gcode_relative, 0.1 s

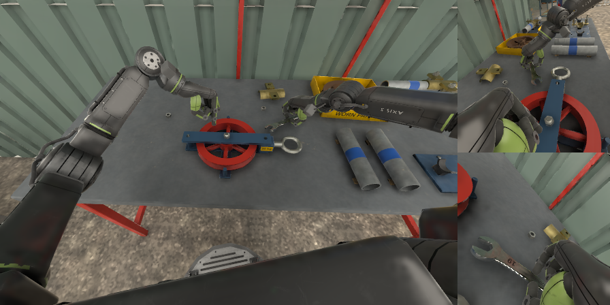R 541 -337 24, 11 6 -99, 94 33 12, 4, tips 18 34 105, 19 62 108, 7 45 63, -10 43 56, -22 42 51. L 493 -36 112, -44 -19 -88, -38 92 -1, 0, tips 21 -44 80, 17 -47 124, 6 -44 75, -10 -40 66, -22 -39 60. Base. Head -10 53. Camera 96 -15 479, 59 -10 -80, -18 -98 0

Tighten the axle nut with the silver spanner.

T1 G91 G1 X0.1 Y-0.1 Z9.3 A0.1 B0.1 C-0.5 S0.0
